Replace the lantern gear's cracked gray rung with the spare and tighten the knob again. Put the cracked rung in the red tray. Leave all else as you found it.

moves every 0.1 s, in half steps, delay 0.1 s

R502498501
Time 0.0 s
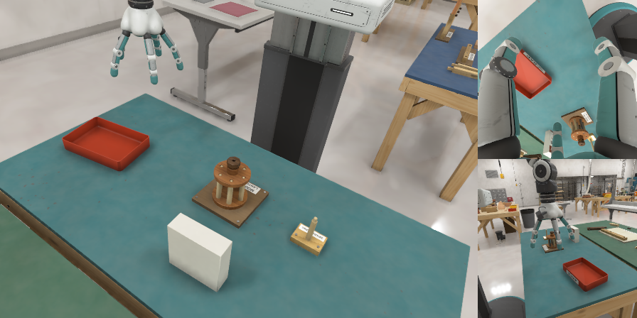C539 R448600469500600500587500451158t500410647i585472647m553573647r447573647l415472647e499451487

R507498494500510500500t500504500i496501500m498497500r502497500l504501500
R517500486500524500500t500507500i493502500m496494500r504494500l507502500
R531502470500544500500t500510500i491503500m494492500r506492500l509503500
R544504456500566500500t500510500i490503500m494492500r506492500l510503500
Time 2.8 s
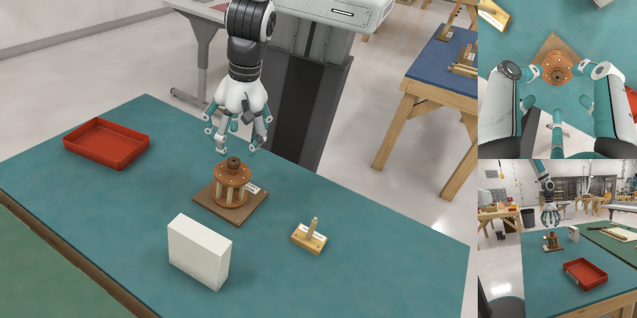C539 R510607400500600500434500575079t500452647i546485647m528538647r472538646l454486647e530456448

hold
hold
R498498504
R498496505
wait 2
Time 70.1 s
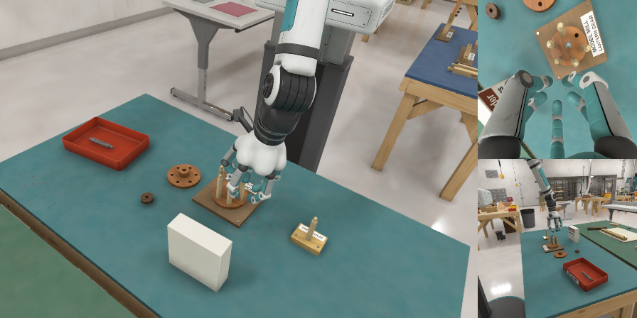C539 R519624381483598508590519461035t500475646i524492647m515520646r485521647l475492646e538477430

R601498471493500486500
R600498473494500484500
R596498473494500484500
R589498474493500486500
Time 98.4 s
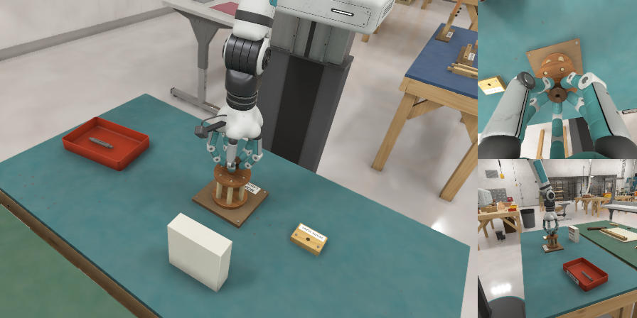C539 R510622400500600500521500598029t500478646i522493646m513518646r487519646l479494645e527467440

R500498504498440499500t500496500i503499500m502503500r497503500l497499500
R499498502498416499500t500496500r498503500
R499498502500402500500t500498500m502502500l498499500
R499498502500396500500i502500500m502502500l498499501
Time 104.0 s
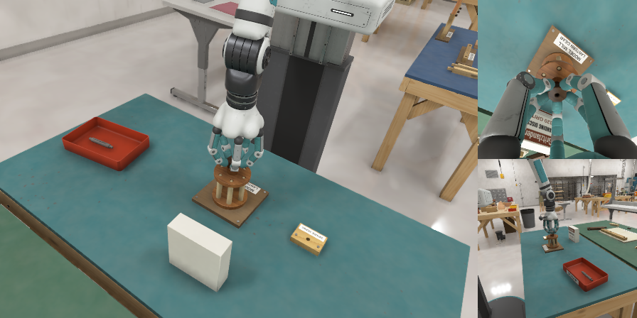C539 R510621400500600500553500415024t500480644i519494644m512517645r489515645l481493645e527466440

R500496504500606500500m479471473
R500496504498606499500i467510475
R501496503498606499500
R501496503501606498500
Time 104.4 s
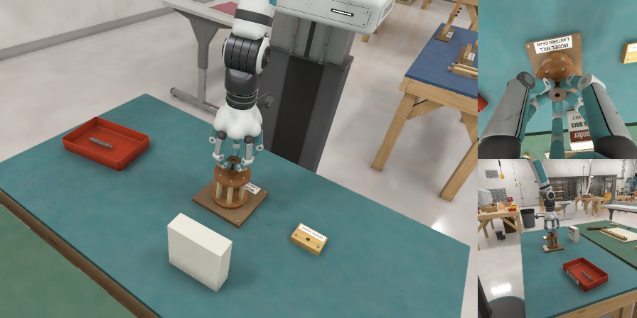C539 R510621400500600500477500403024t500480644i519494644m512517645r489515645l481493645e527466440

R503496503501606498500
R503496503500606500500
R503496503500606500500
R501496503500606500500
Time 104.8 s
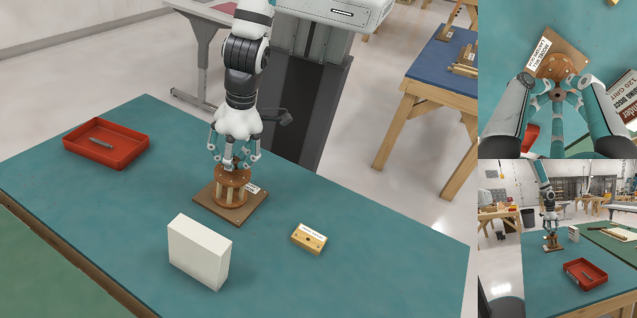C539 R510621400500600500415500448024t500480644i519494644m512517645r489515645l481493645e526466440

R501496503500606500500
R501496503500606500500
R501496503498606499500
R502496501498606499500
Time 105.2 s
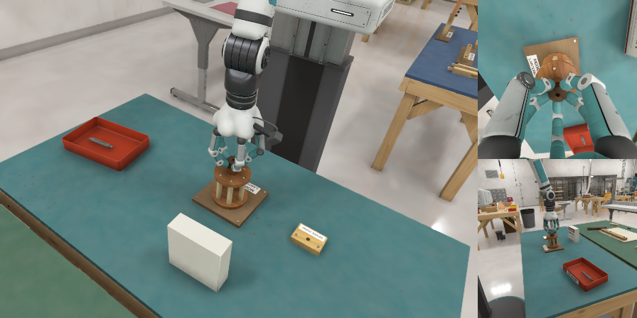C539 R510621400500600500403500524024t500480644i519494644m512517645r489515645l481493645e526466440

R502496501500606500500
R502496501500606500500
R502496501500606500500
R501496503500606500500
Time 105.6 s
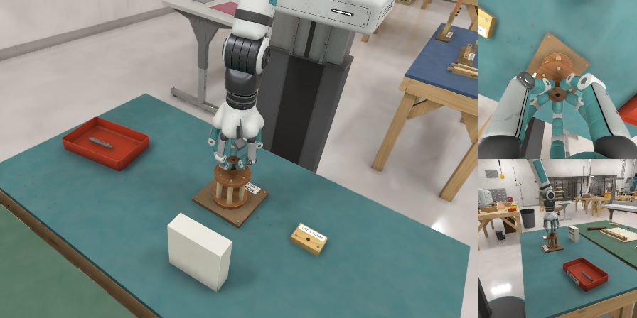C539 R510621400500600500449500586024t500480644i519494645m512517645r489516645l481493645e527466440

R501496503500600500500m479471473r518472475l532513475
R501496503500588500500
R499496502500564500500
R499496502500530500500
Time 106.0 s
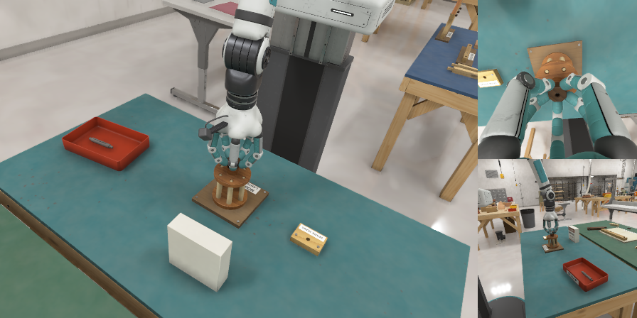C539 R510621400500600500520500598024t500480644i519494645m512517645r489515645l481493645e527466440

Rt500521487i469510477m481472476r517474478l530512477
Rt500515491i476507484m485478483r513480485l523510484
Ri477507485m485479484r512480486l522510485
hold
Ri476507484m484478483r513480485l523510484
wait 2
R499496502497498501500t500509495i486504492m491487491r508488492l514506492
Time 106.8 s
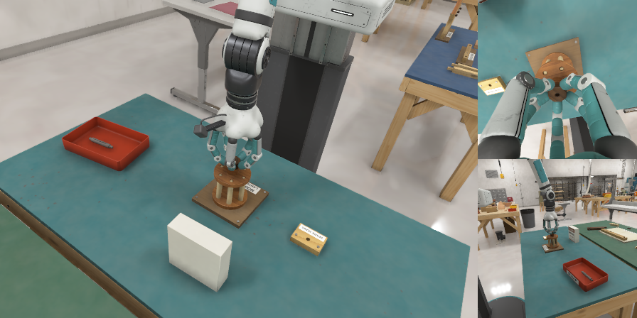C539 R510621400500600501523499597024t500479644i519494645m512517645r489515645l481493645e527466440

R499496502497496501500t500501500i498500500m499499500r501499500l502501500
R499496502500496500500t500499500i501500500m500501500r500501500l499500500
hold
Rt500500499i500500499m500500499r500500499l500500499
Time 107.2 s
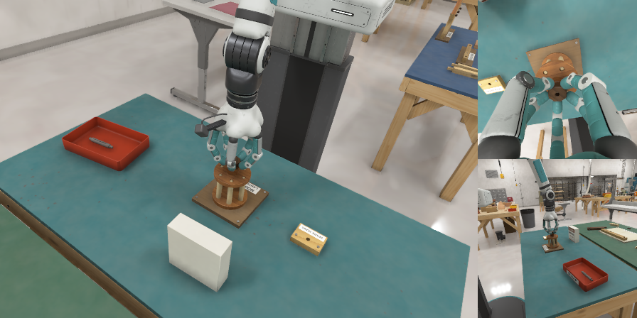C539 R510621400500600500520500598028t500478645i521493645m513519646r488517646l479492646e527466440

R498498504500496500500t500499499i500499499m500500499r500500499l500500499
R498498504500470500500t500497499i503499499m502502499r498502499l497499499
R499496502500440500500t500496500i503498500
R499496502500416500500t500498500i502499500l497500500
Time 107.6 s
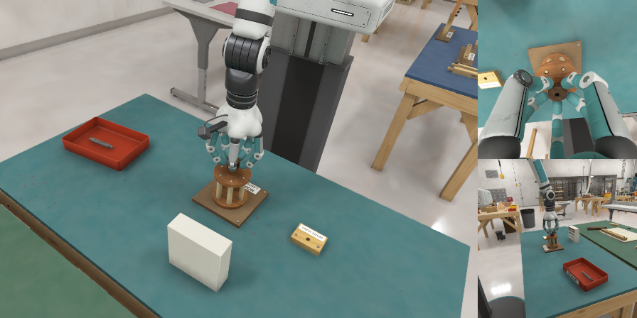C539 R510621400500600500498500600033t500475644i523492645m514520645r486519645l477492645e527466440

R501498503500402500500t500500501i502499501m502502501r499502501l497500501
R500500504500396500500l498500501
R498500504500394500500t500499501i502500501m501502501r498503501
R498498504501394498500t500497501i502500501m501502501r498503501l498499501
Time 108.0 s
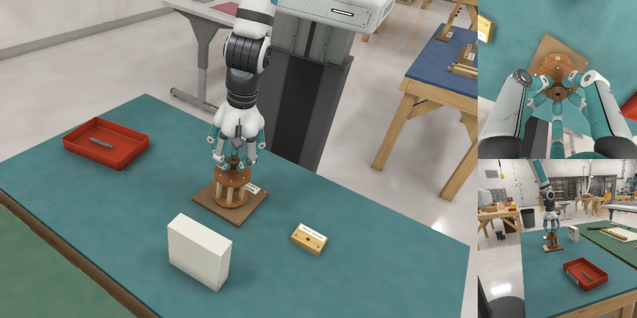C539 R510621400499600500430499571036t500475645i525492645m516522646r485521645l475492646e527466440

R499498502501394498500i503499501r498503501
R499498502498394499500t500497502l498499501
R499498502498394499500t500498501m501501500
R499498502500394500500r499501500l499500500
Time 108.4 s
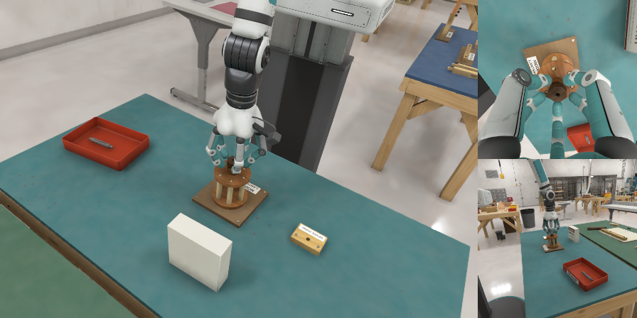C539 R510621400500600500400500500042t500471647i527491646m517523647r483523646l473491647e526466441

R499498502500394500500l499500500
R501498503500394500500
R498498504500394500500
R499498502500394500500
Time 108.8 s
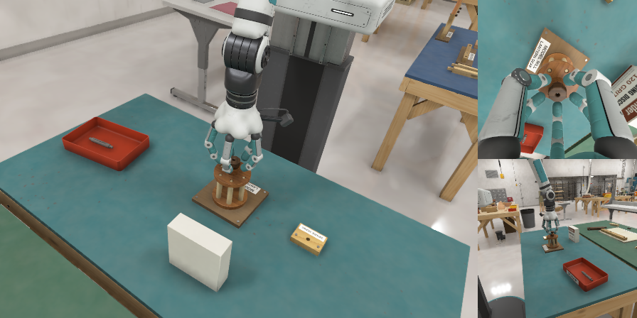C539 R510621400500600500423500436043t500471646i528491646m517524646r483524646l472491646e526466440

R499498502500394500500
R501498503500394500500
R501498503500394500500
R499498502500394500500
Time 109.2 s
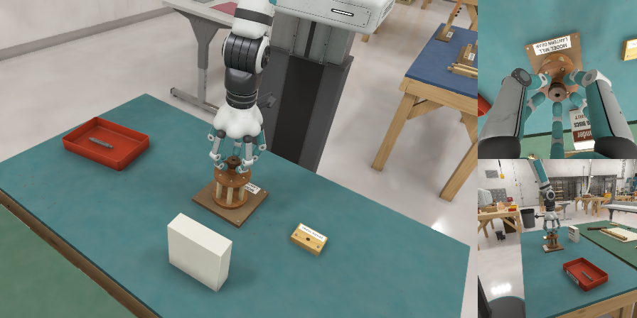C539 R510621400500600500501500400043t500471646i528491646m517524646r483524646l472491647e527466440

R499498502500394500500
R498498504500394500500
R498498504500394500500
R499498502500394500500
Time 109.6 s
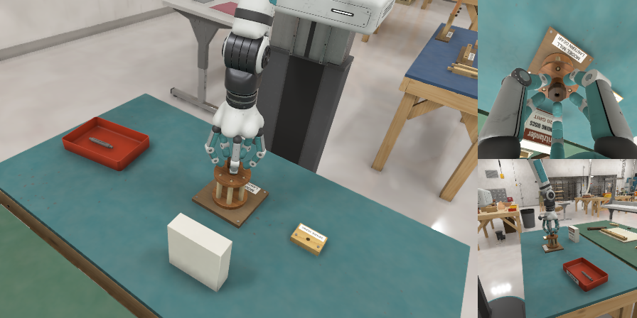C539 R510621400500600500572500430043t500471646i528491646m517524646r483524646l472491647e527466440

R499498502500394500500
R499498502500394500500
R499498502500396500500
R501498503500396500500
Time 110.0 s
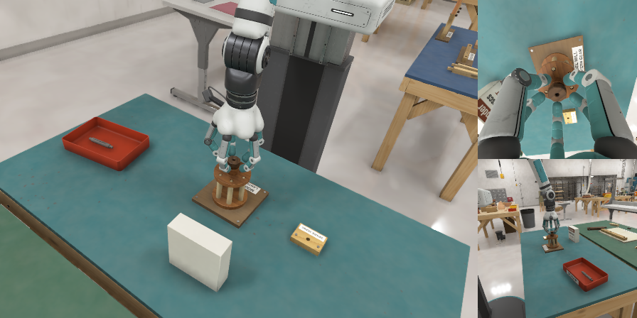C539 R510621400500600501600500492043t500471646i528491646m517524646r483524646l472491647e527466440

R500498504500394500500
R498498504498394499500
R499498502498404499500
R499498502500418500500
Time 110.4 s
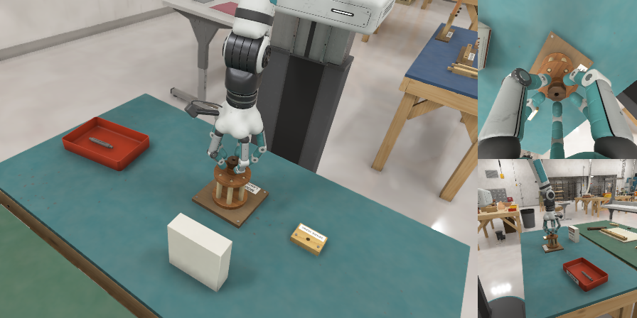C539 R510621400500600500577500564043t500471646i528491646m517524646r483524646l472491647e527466440

R499498502500446500500
R499500502500478500500
hold
hold
